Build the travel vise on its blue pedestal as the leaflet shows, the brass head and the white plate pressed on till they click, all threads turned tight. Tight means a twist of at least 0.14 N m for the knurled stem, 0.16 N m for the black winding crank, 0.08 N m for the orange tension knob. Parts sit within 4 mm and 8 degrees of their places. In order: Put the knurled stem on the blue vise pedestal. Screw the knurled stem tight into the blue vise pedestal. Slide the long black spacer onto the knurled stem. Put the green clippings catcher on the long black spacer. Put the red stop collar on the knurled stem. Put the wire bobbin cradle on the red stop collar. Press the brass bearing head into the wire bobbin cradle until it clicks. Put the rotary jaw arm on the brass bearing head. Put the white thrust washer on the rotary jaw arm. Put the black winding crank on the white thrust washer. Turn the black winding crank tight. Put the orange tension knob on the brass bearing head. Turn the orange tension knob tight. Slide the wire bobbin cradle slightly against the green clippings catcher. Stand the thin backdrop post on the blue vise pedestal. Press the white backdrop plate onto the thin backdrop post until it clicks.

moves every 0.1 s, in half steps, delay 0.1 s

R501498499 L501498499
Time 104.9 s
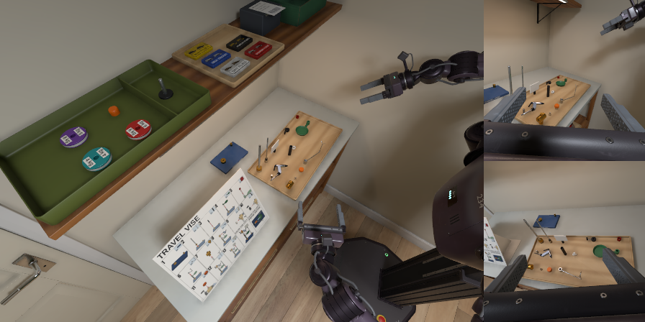C554 R612650438419556519536520591110e739597398 L557676334513508599599497487110e604684215

B502502500
B509506500
L500500497 B517513500
B526519500
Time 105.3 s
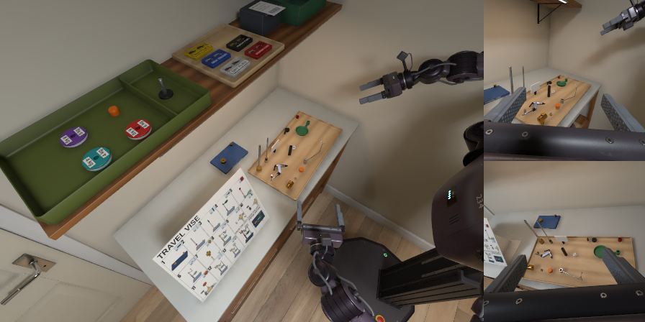C554 R610650438419556519536521591110e736597398 L555676334513508599599498487110e602684215

R492500494 B534525500
B540529501
B544533501
B549536500
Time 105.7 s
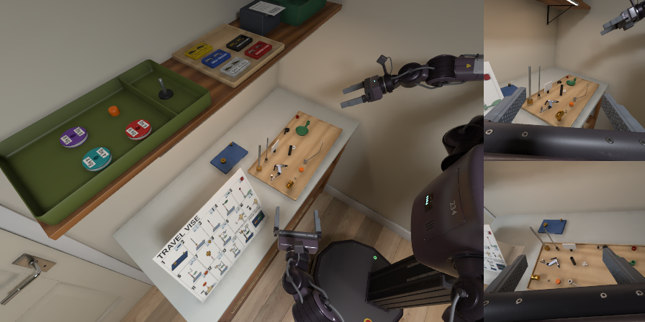C554 R589650433419556519536520591110e719597394 L535676329513508599599497488110e585684211

B552538500
B552539500
B552538500
B551537500
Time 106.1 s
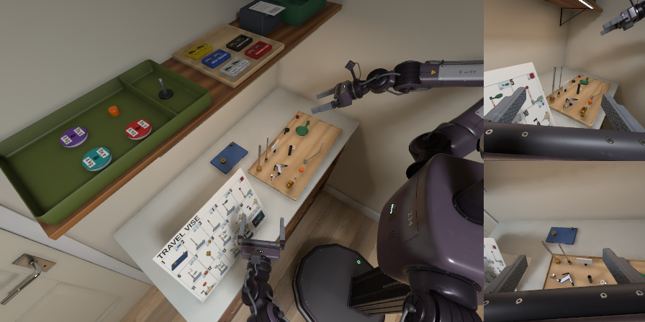C554 R561650427419556519536520591110e692597388 L507676323513508599599497488110e558684205

B548535501
B543532501
B537528500
B531523500
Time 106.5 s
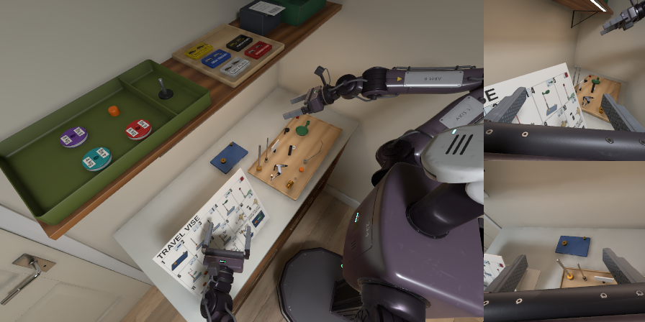C554 R535650421419556519536520591110e666597382 L481677317513508599599497488110e532684198

B523517500
B515511500
B507505500
hold
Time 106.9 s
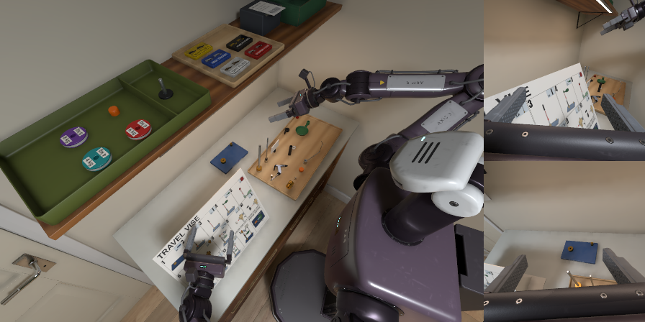C554 R524650418419556519536520591110e653597378 L470676314513508599599497488110e519684195

hold
hold
hold
hold
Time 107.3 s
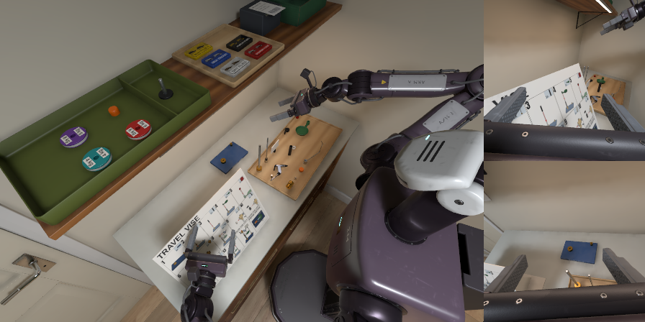C554 R526650419419556519536520591110e652597378 L471676315513508599599497488110e519684195

hold
hold
hold
hold
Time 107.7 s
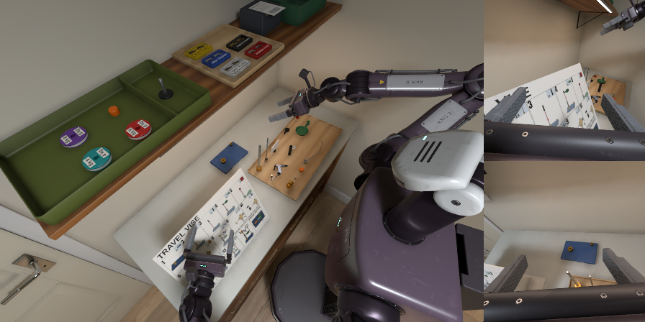C554 R525650418419556519536520591110e652597379 L471676315513508599599497488110e518684195

E499500
E486505
E459514
E432524
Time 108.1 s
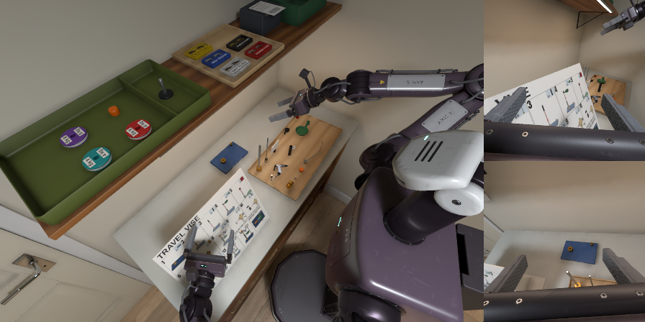C554 R525650418419556519536520591110e652597379 L471676315512508599599497488110e518684195

E418529
E428526
E455516
hold
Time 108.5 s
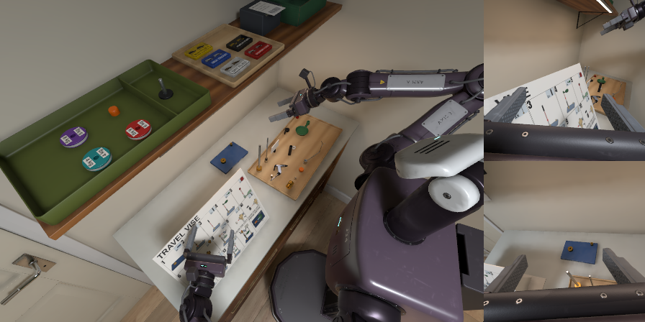C554 R525650418419556519536520591110e652597379 L471676315513508599599497488110e518684195

hold
hold
hold
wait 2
R497500497494508498494e495506517
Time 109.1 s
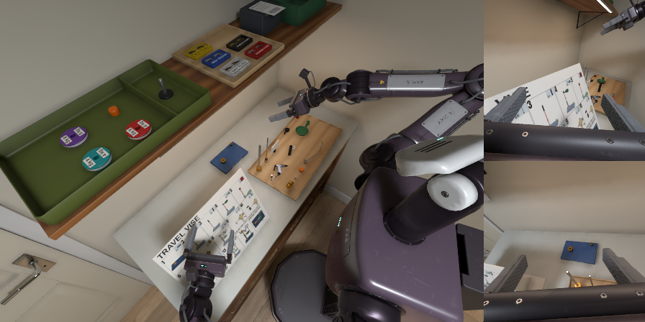C554 R525650418419556519536520591110e652597379 L471676315513508599599497488110e518684195

R493500495489518495487e489512532
R489500495486524492500e480512544
R487500495484526491480e470506546
R488500493484528491500e463490537
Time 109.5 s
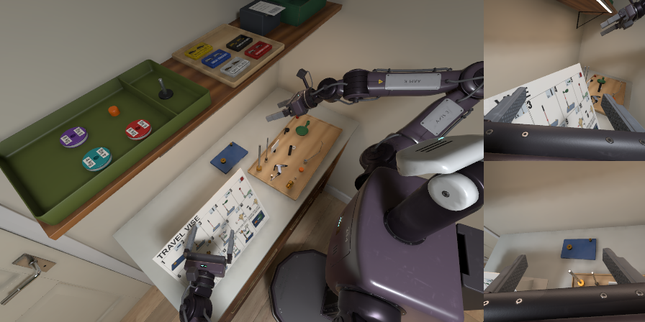C554 R523650418424560524547525585107e650599384 L471676315512508599599497488110e518684195

R490500494482530490489e454472526
R490500494482528490500e448462520
R489500491482528490493e446460514
R489500491482528490500e443468517
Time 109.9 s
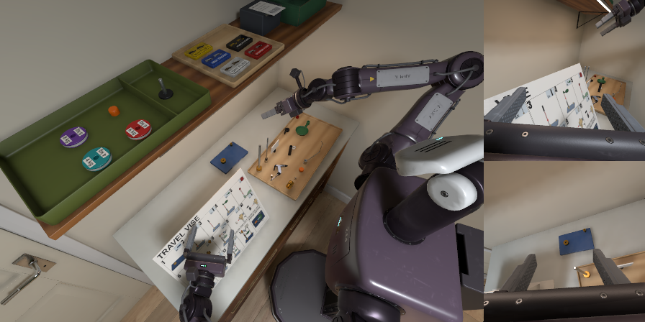C554 R520650417435569531566532568082e641595391 L471676315512508599599497488110e519684195

R489500491482528490492e441476521
R488500493482530492500e441472512
R488500493482530492492e440472508
R489500491482528490500e439478511
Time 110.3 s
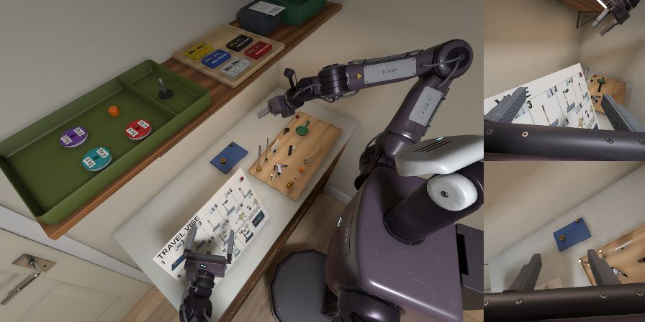C554 R517651415447578534581535547067e629588394 L471676315512508599599497488110e519684195

R489500489482528490495e440484514
R489500489482528490500e441486512
R489502491482528490495e440490509
R489506491482528492500e440494509
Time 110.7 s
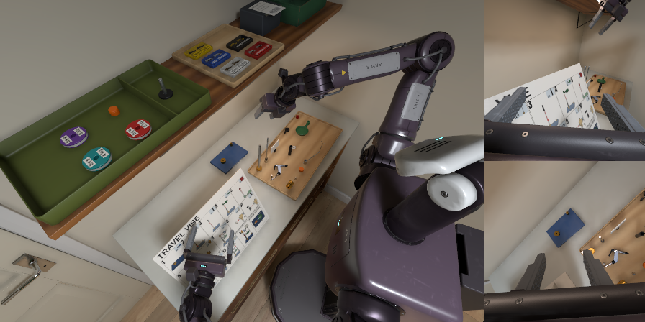C554 R514651413461586533592533523054e616584396 L471676314512508599599497488110e519684195

R489508489482528492495e442496510
R489512489482530490500e442494504
R489520489482530490494
R488530486482528490500
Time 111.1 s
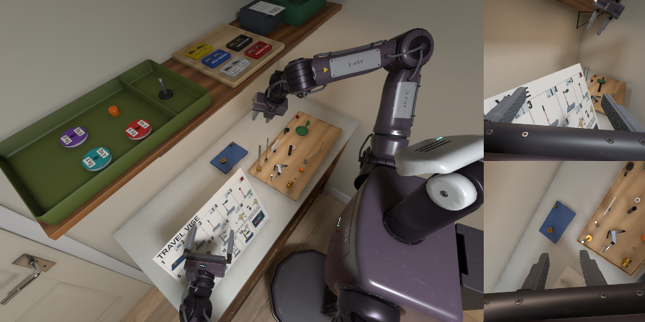C554 R511653411474593527596528497044e604583398 L471676315512508599599497488110e519684195

R490542487482528490491
R489560489483528493500
R489578489483526493500e445532527
R493592491485524494500e447546539
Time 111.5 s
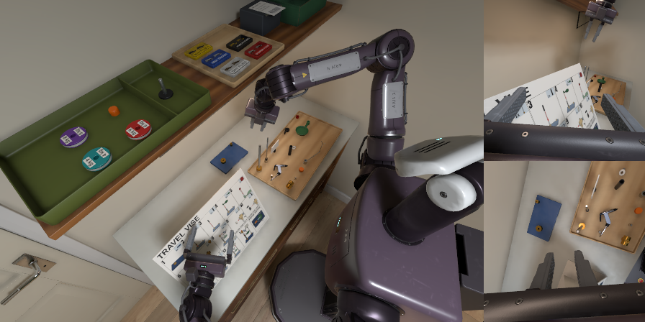C554 R508663408486597519594519472029e592584399 L471676314512508599599497488110e519684195

R494598493487520495500e451546534
R494600493487520495500e453552530
R493600491487520495500e453560530
R496598490487520495500e453556524
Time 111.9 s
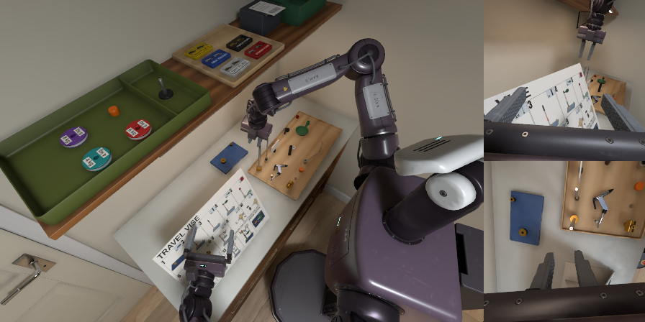C554 R505685406494599510589510455029e582594406 L471676315512508599599497488110e519684195

R495592491489518495500
R495576491491514496500
R496554494493510497500
R500528496496506498500
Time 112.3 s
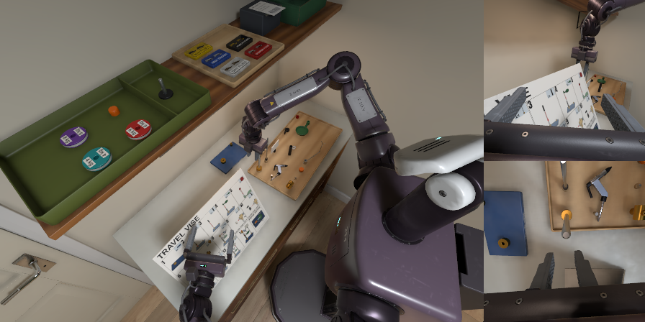C554 R504706405500600502582501442029e573605410 L471676315512508599599497488110e519684195

hold
hold
hold
hold
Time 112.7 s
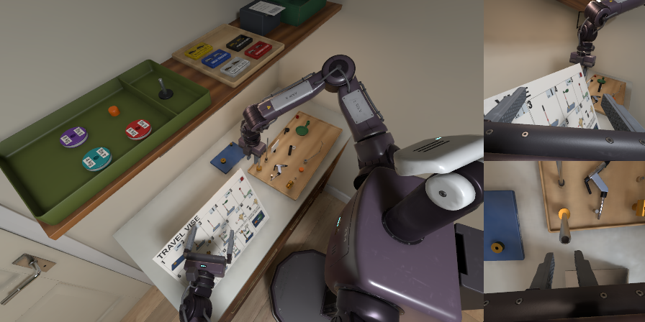C554 R504709404500600500580500440029e571607410 L471676314513508599599497488110e519684195

hold
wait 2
R504496500
hold
hold
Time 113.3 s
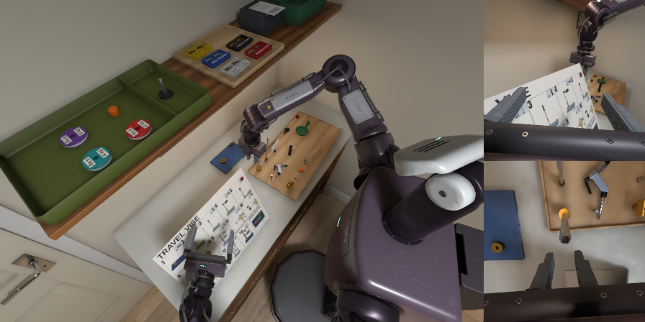C554 R504709404500600500580500440029e571607410 L471676314513508599599497488110e519684195

hold
R513506510
R526510522
R533510531
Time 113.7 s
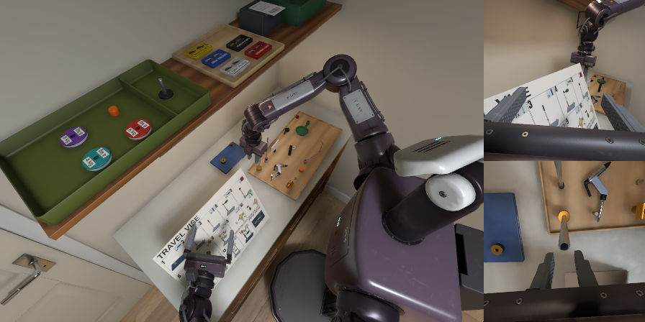C554 R505710406500600500580500440029e572607411 L470676314513508599599497488110e519684195

R534508534501500503500
R527504529
R519500521500500500500
R511498511
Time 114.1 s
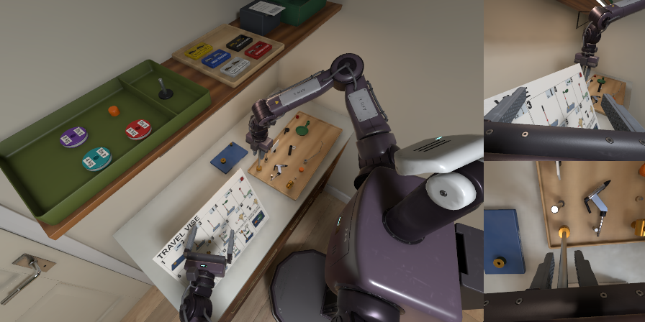C554 R511711412499600500580501440029e579608414 L471676315513508599599497488110e519684195

R504498502
hold
R503498499500500500471
hold
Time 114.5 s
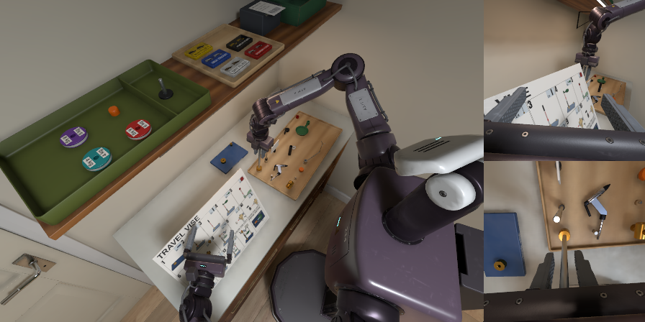C554 R512711413500600500580500440029e580608414 L471676315513508599599497488110e519684195

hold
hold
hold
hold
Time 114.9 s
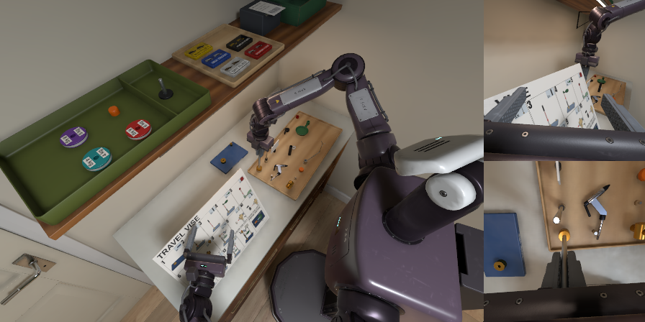C554 R512711413500600500580500440009e580608414 L471676315513508599599497488110e519684195

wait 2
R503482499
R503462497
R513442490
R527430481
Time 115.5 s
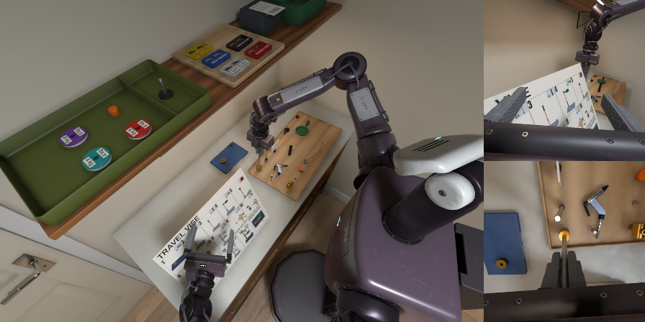C554 R512708413500600500580500440010e581607414 L471676315513508599599497488110e519684195

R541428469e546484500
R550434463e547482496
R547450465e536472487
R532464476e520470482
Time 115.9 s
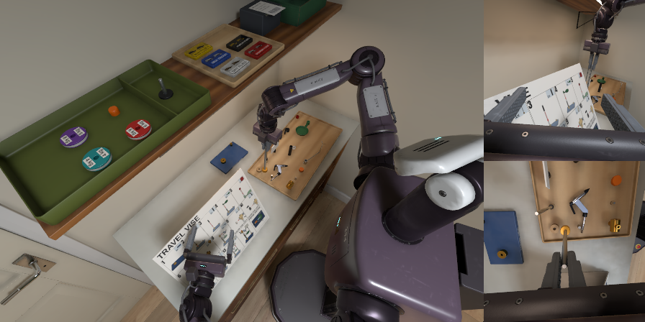C554 R520693407499600500580501440009e593602413 L471676315513508599599497488110e519684195

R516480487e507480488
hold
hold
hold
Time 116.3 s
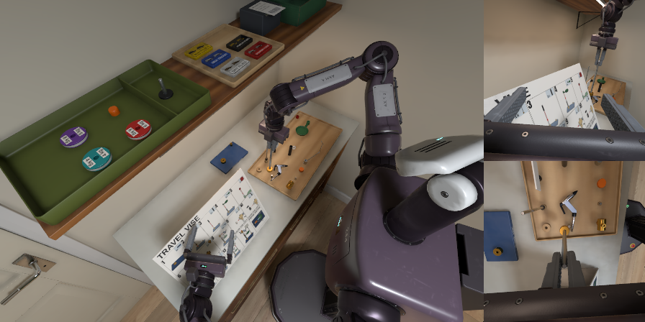C554 R524688404500600500580500440009e596598411 L471676314513508599599497488110e519684195

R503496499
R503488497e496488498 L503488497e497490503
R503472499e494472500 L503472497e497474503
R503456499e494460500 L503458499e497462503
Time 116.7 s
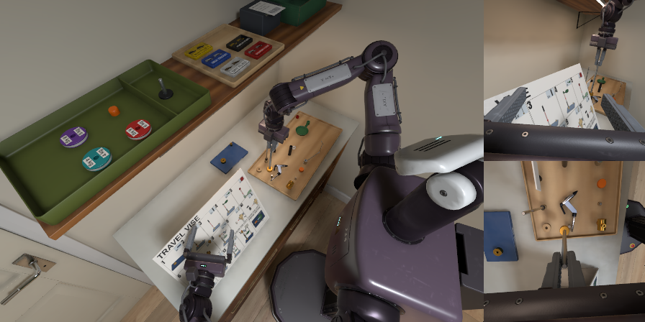C554 R524687404500600500580500440009e596597411 L471675315513508599599497488110e519684195

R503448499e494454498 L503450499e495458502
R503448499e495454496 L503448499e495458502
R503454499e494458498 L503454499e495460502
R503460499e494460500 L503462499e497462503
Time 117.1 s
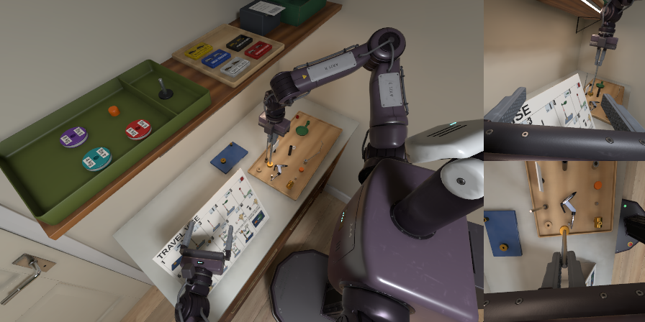C554 R524677404500600500580500440009e597588410 L471665315512508599599497488110e518674195

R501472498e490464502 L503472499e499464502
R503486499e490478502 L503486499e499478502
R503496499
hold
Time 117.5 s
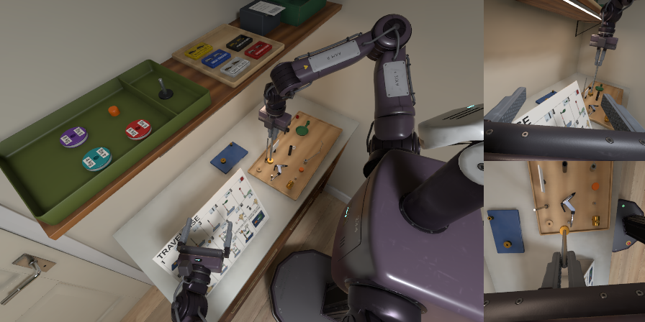C554 R524671404500600500580500440009e596581411 L471659315512508599599497488110e519667195

hold
hold
R499492517502508512500
R495488537502516520500
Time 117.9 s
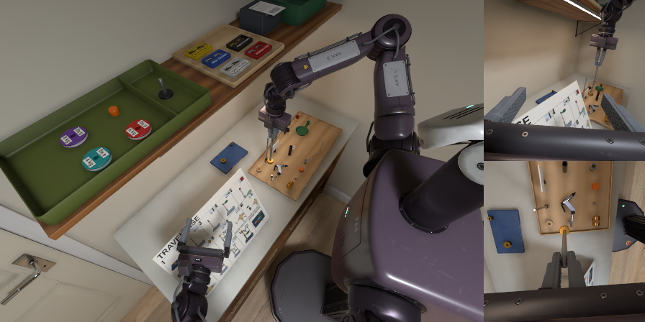C554 R524671405499600500580501440009e596581411 L471659315513508599599497488110e519667195

R497486549503518525500
R495486552502518527500 L504498500
R493486553501520529500
R492486555503522529500
